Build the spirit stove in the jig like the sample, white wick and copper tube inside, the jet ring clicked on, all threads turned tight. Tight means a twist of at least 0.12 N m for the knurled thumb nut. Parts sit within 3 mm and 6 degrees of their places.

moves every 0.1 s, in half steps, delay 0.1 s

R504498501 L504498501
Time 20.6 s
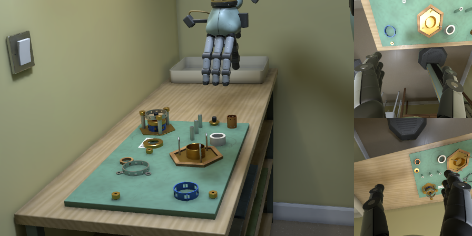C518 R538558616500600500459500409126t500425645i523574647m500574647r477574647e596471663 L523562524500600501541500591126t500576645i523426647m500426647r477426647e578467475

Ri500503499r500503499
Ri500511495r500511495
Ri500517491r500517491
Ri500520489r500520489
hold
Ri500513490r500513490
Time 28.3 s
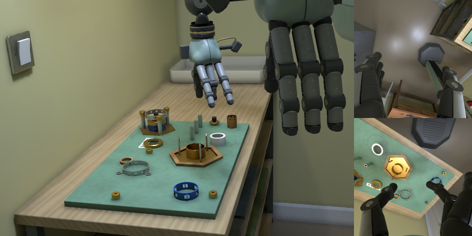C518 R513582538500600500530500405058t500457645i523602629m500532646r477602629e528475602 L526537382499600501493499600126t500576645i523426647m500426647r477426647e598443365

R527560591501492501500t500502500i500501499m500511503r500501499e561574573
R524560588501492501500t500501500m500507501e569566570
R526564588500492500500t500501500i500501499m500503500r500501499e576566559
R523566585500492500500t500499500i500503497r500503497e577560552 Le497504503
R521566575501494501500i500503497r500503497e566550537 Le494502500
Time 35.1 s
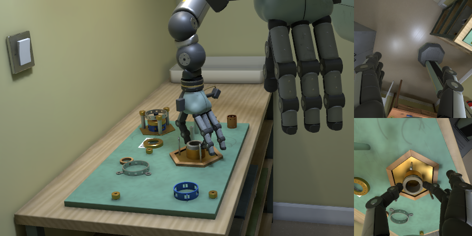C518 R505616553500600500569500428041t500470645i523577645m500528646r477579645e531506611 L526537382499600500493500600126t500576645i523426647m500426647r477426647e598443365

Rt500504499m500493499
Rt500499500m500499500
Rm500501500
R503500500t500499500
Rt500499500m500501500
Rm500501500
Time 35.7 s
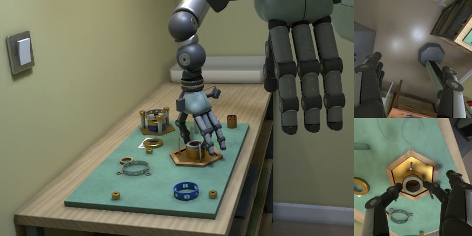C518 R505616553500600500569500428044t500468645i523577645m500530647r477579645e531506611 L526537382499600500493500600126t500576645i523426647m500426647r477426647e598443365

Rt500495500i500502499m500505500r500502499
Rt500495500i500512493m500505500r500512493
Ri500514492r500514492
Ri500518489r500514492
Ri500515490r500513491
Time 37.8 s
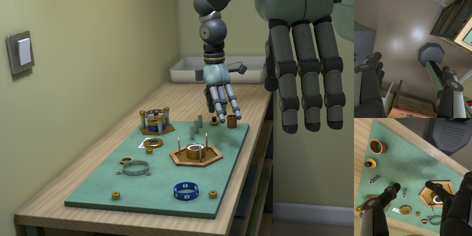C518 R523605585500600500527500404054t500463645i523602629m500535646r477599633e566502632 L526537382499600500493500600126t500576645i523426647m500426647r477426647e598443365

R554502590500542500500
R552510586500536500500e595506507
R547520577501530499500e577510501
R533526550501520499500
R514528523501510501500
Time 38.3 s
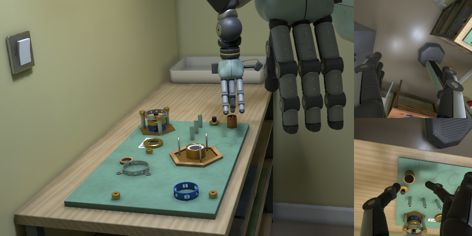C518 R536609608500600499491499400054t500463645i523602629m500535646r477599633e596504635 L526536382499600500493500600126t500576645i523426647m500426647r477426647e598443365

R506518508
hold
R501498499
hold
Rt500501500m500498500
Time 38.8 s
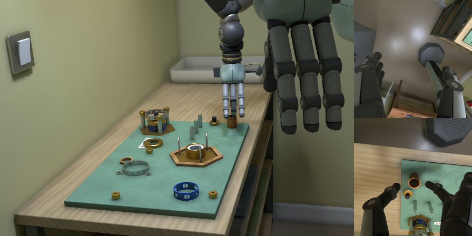C518 R537612609500600500490500401054t500463645i523602629m500535646r477599633e596504635 L526537382499600500493500600126t500576645i523426647m500426647r477426647e598443365

R500504497m500499500
R496512496t500504500i500499501m500494499r500503497
R493514496t500501500i500500499m500499500r500504496
R496514496
R500512497t500504500i500499500m500495500r500504497
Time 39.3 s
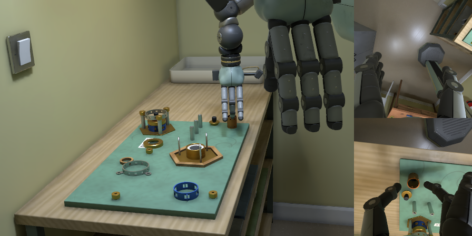C518 R536615609500600500490500401050t500465645i523600631m500532646r477598633e592504636 L526537382499600500493500600126t500576645i523426647m500426647r477426647e597443365

R503512500t500501500i500502498m500499500r500505496
Rt500502500m500497500
Ri500502498m500502500
Ri500503498
hold
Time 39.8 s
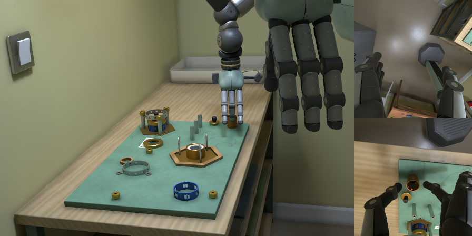C518 R536617609500600500490500401046t500466645i523598633m500530646r477602630e591504636 L526537382499600500493500600126t500576645i523426647m500426647r477426647e598443365

R501500499t500501500i500505496m500498500
Rt500505500m500494500
R503502500t500508500m500491500
Rt500511500m500489500
Rt500512500m500489500
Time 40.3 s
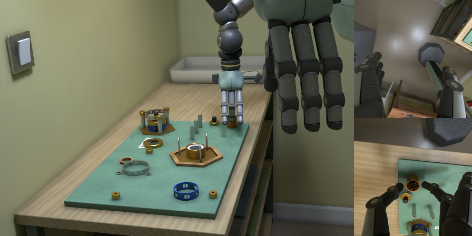C518 R536617609500600500490500401033t500473645i523601630m500524646r477602630e591504636 L526537382499600500493500600126t500576645i523426647m500426647r477426647e598443365

R501498499t500511500m500496500
Rt500501500
Rt500502498i500500499m500493497r500500499
Rt500504497i500497502m500486495r500497503
Rt500507497i500494505m500485495r500493505
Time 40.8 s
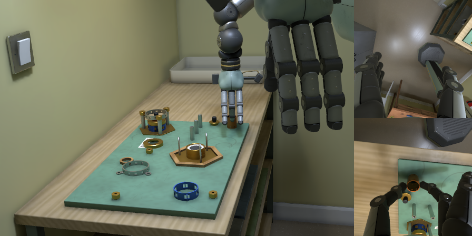C518 R536617608500600500490500401027t500476645i523600631m500521647r477601631e591504636 L526537382499600500493500600126t500576645i523426647m500426647r477426647e598443365

R501496499i500494505m500487496r500493506
R501480499t500509497i500495504r500494505
R498462493500502500500t500509498i500496503r500493504
R487446472500504500500r500494504
R474438451500504500500
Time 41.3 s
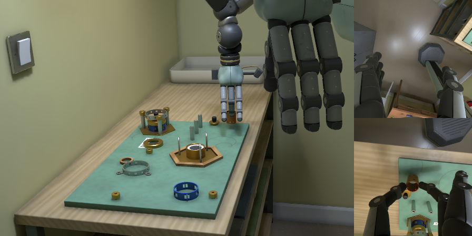C518 R535612607500600500489500401025t500476645i523591639m500520646r477590639e593504636 L526537382499600500493500600126t500576645i523426647m500426647r477426647e598443365

R462446431500506500500
R454460416500508500500
R449472409500508500500
R449480409500508500500
R452482409499508499500i500499501r500505497
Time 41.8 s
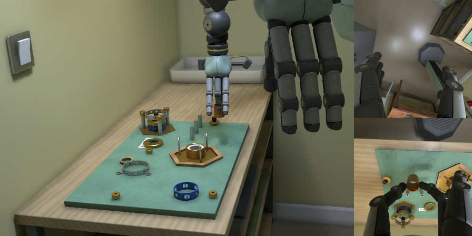C518 R523600587499600500483500402025t500477645i523590639m500520646r477584643e576502634 L526537382499600500493500600126t500576645i523426647m500426647r477426647e597443365

R453482408499510499500e386486460
R452484409500510500500e391484451
R449488409500508500500e395488444
R454498413499506501500e407494439
R460510424499506501500e422502447
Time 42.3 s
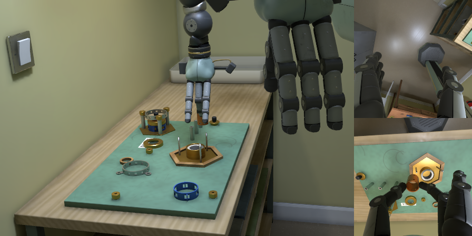C518 R508597560500600500474500403025t500477645i523589640m500520646r477589640e541499619 L526537382499600500493500600126t500576645i523426647m500426647r477426647e598443365

R476530452
R490544478
R498546496
R501536501
R503520503
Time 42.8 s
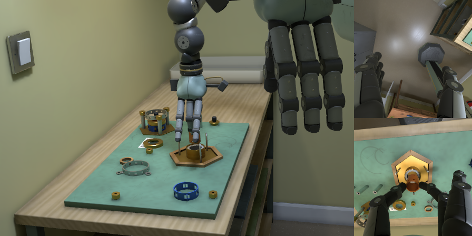C518 R505607553500600500473500404025t500477645i523589640m500520646r477589640e533502613 L526537382499600500493500600126t500576645i523426647m500426647r477426647e598443365

hold
hold
hold
R503502500504500501500
R503506500506500500500
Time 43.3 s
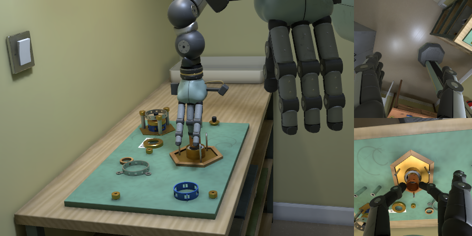C518 R505608553500600501473500404025t500477645i523589640m500520646r477589640e533504612 L526537382499600500493500600126t500576645i523426647m500426647r477426647e598443365

R501508499504500498500
R501508501
R501508501
R501508501
hold
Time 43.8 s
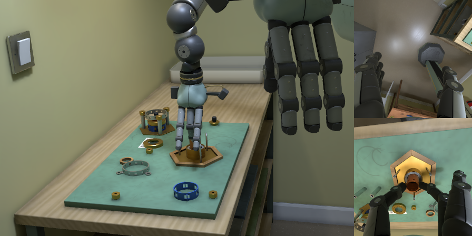C518 R505611553501600502473503404025t500477645i523589640m500520646r477589640e531505610 L526537382499600500493500600126t500576645i523426647m500426647r477426647e598443365

R503500500
hold
hold
R501510501
R501520501
R501518501
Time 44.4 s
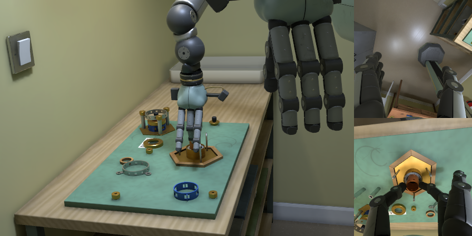C518 R505613553501600502473502404025t500477645i523589640m500520646r477589640e531507610 L526537382499600500493500600126t500576645i523426647m500426647r477426647e598443365

R501508501
hold
R503500500
hold
hold
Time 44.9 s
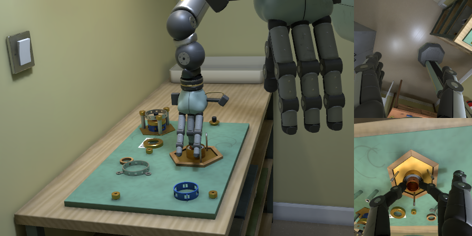C518 R505615553501600502473502404025t500477645i523589640m500520646r477589640e531507610 L526537382499600500493500600126t500576645i523426647m500426647r477426647e598443365

Rt500506498m500491498
Rt500502499m500497499
R501500501t500499500m500500499
Rm500500499
Rt500499500m500501500
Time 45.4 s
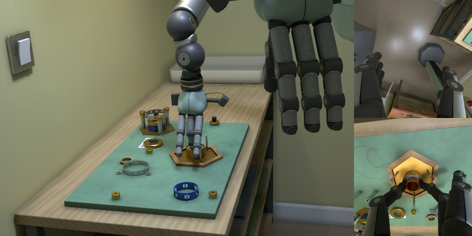C518 R505615553501600502473502404027t500476645i523589640m500521646r477589640e531508609 L526537382499600500493500600126t500576645i523426647m500426647r477426647e598443365

Rt500498500
Rt500496500m500503500
Rt500494500i500504497m500506500r500504497
Rt500496500i500507495m500506500r500509493
Rt500497500i500507495
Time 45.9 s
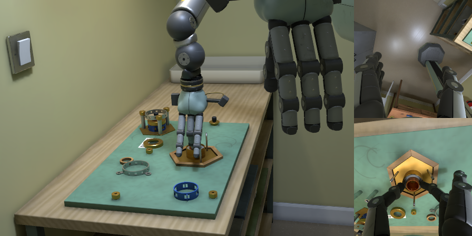C518 R505615553501600502473502404037t500471645i523592638m500526646r477590639e531508609 L526537382499600500493500600126t500576645i523426647m500426647r477426647e598443365

Ri500508494m500503500r500507495
Ri500506495
Rr500509492
Ri500504496r500507494
hold
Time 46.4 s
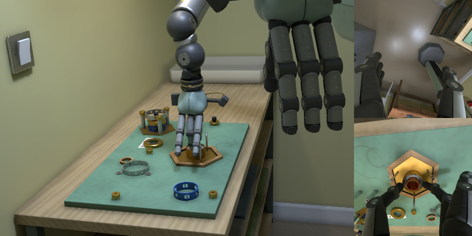C518 R505615553501600502473502404041t500470645i523599633m500528646r477600631e531508610 L526537382499600500493500600126t500576645i523426647m500426647r477426647e598443365

Ri500504496
Ri500504496
R503496500t500498500i500504496m500502500
R503480500t500494500m500506500
R501462496501502501500t500491500m500509500
R497456476501508501500t500489500m500511500e482476484
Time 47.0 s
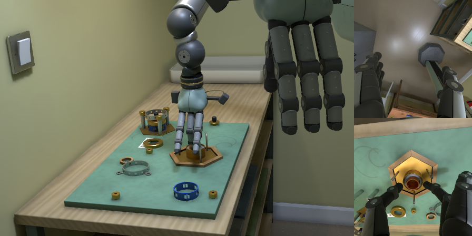C518 R505613553501600502472502404046t500467645i523598633m500531646r477603629e531507610 L526537382499600500493500600126t500576645i523426647m500426647r477426647e598443365

R493462451500516500500t500488500i500504496m500512500
R488476423500526500500t500490500
R486490399499536501500
R485500390499544501500
R485506390499546501500i500504496e446518407
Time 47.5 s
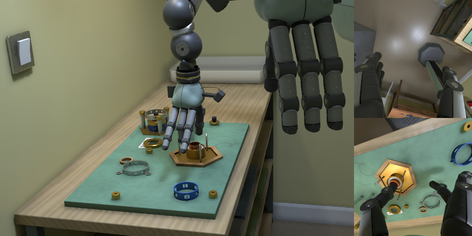C518 R501606531500600502447502415072t500454645i523597634m500544646r477603629e518506594 L526537382499600500493500600126t500576645i523426647m500426647r477426647e598443365

R487510392499546501500e450506400
R487512392497546503500e457502398
R487520400497540503500e467512401
R489528413497532500500
R492532442497520500500i500504497
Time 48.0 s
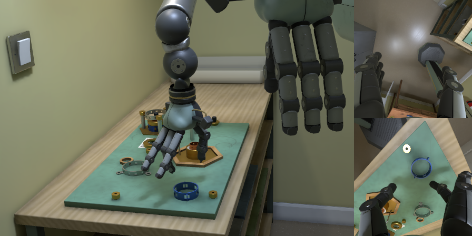C518 R498611505500600501421501439073t500454645i523597634m500544646r477603629e509508572 L526537381499600500493500600126t500576645i523426647m500426647r477426647e598443365

R497530473499512501500
R500520494
Ri500504496
hold
Ri500504497
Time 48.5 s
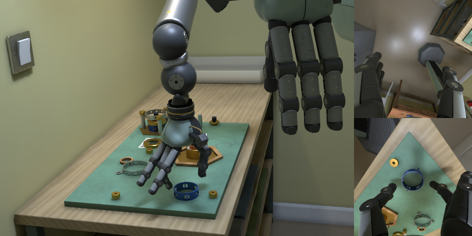C518 R496616499500600500416500446073t500453645i523600632m500544646r477603629e507513564 L526537382499600500493500600126t500576645i523426647m500426647r477426647e598443365

hold
hold
R502498504i500501499
hold
hold
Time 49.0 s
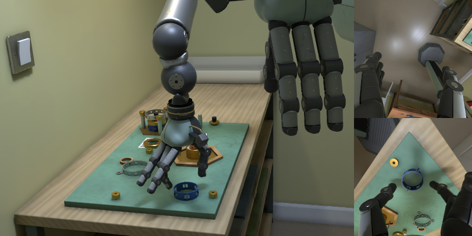C518 R496616499500600500416500446073t500453645i523603629m500544646r477603629e507513564 L526537381499600500493499600126t500576645i523426647m500426647r477426647e598443365

hold
hold
R501510501
R503520503
R503526503500502500500
R501524501
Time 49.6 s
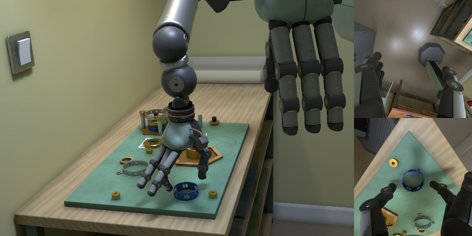C518 R496618499500600500416500446073t500453645i523602629m500544646r477603629e508514564 L526537381499600500493499600126t500576645i523426647m500426647r477426647e598443365

R503514503
hold
hold
hold
R500500503t500501500m500498500
R500502503t500505500m500494500
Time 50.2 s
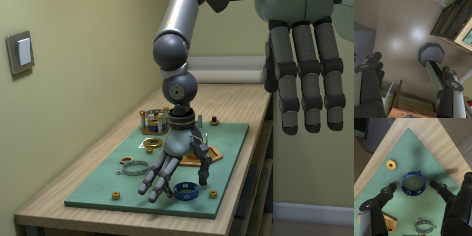C518 R497621499500600500415500447073t500453645i523602629m500544646r477603629e508517563 L526537381499600500493500600126t500576645i523426647m500426647r477426647e598443365

R501502501t500508500m500491500
Rt500511500m500489500
Rt500511500m500488500
Rt500511500m500495500
Rt500501500m500499500
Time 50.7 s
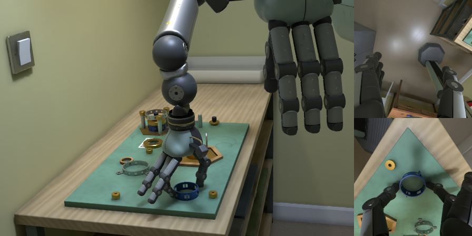C518 R496622499500600500415500447054t500463645i523602629m500534647r477603629e508517563 L526537381499600500493500600126t500576645i523426647m500426647r477426647e598443365

Rt500504499i500498502m500492499r500499501
Rt500507498i500494505m500484497r500496504
R501496501t500510498m500481496r500493506
R502480504i500494505r500493506
R503460511499502501500t500512498i500494505m500482496r500493505
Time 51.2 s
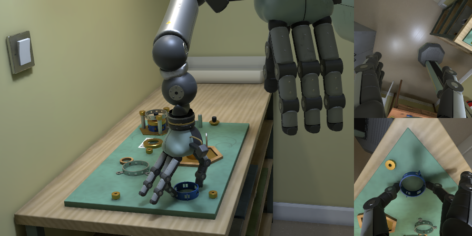C518 R496621499500600500415500447052t500463645i523597634m500533647r477598633e508517563 L526537381499600500493500600126t500576645i523426647m500426647r477426647e598443365

R506444532499508501500i500494505r500493505e501462535
R510436557500512500500i500493505r500494504
R512442583500514500500r500493504
R516458597499516499500r500493504
R519472605500518497500i500498501r500494504
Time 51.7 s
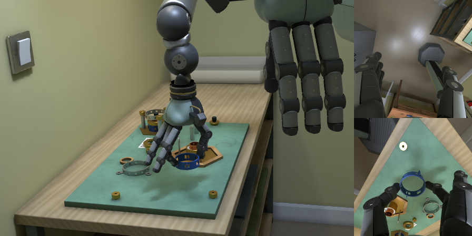C518 R498607513499600500411499455052t500463645i523589640m500533646r477588640e510508576 L526537381499600501493499600126t500576645i523426647m500426647r477426647e598443365

R518478607501520499500i500497501r500494503e544478590
R518480607500520500500
R519484605500518500500i500496502r500498501
R519494602500516500500i500494503r500497501
R515506591500512500500
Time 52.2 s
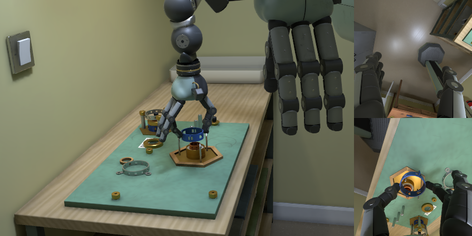C518 R503602544500600499404499472052t500463645i523584642m500533646r477582644e528503607 L526537382499600501493499600126t500576645i523426647m500426647r477426647e598443365

R511526563501508499500i500495503
R506544535i500496502r500498501
R502546513
R501538501e494512495
R501520499
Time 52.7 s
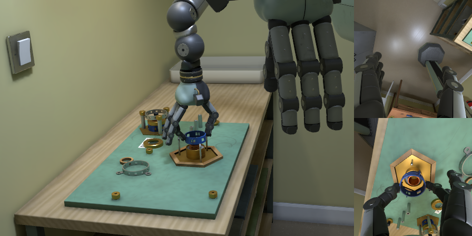C518 R504611553500600500403500476052t500463645i523578645m500533646r477578645e534507612 L526537382499600500493500600126t500576645i523426647m500426647r477426647e598443365

R503504500
hold
hold
hold
hold
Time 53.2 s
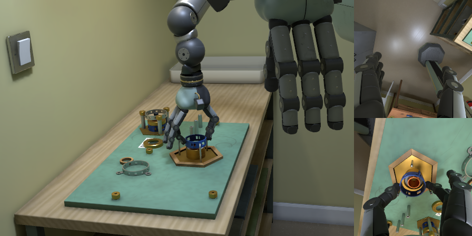C518 R505613553500600500403500476052t500463645i523578645m500533646r477578645e533507612 L526537382499600500493500600126t500576645i523426647m500426647r477426647e598443365

hold
R501498499
hold
hold
hold
R500502500500502500500
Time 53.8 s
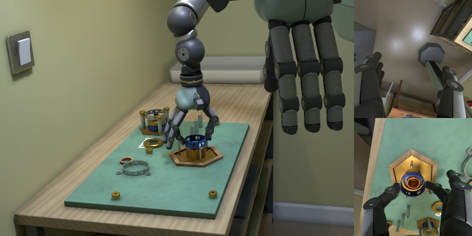C518 R504613553500600500403500476052t500463645i523578645m500533646r477578645e533507612 L526537382499600500493500600126t500576645i523426647m500426647r477426647e598443365

R500504500
R500506500500502500500
R501506501
R501506501
R501508501
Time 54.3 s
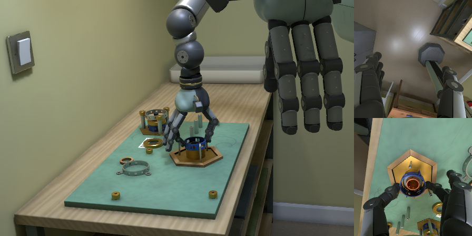C518 R504615553501600500403500477052t500463645i523578645m500533646r477578645e532508611 L526537382499600500493500600126t500576645i523426647m500426647r477426647e598443365

hold
hold
hold
R503508500
R503518500
